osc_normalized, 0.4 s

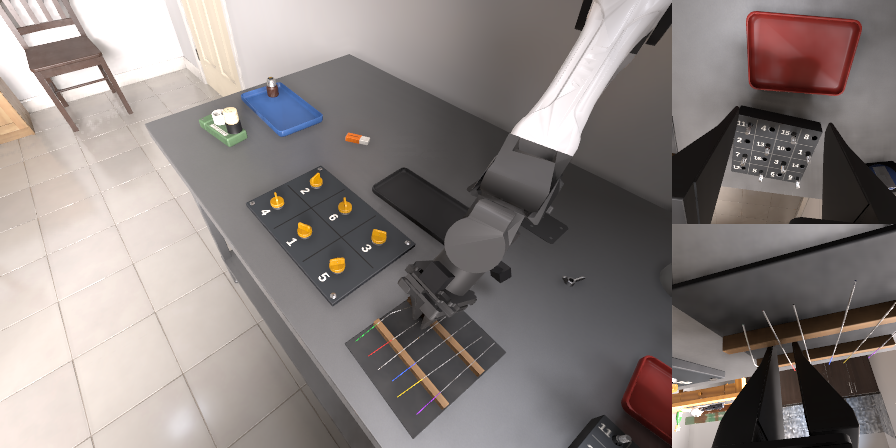R 408 -249 20, 59 -5 -81, 10 99 1, 15. L 259 47 138, 2 -4 -100, 5 100 -3, 75. Camera 646 -159 496, -40 -52 -75, -78 62 -1

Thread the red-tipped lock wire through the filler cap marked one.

[0.002, 0.001, 0.000, 0.000, -0.003, 0.003, 1.00, 0.000, 0.000, 0.000, 0.000, 0.000, 0.000, -1.00]
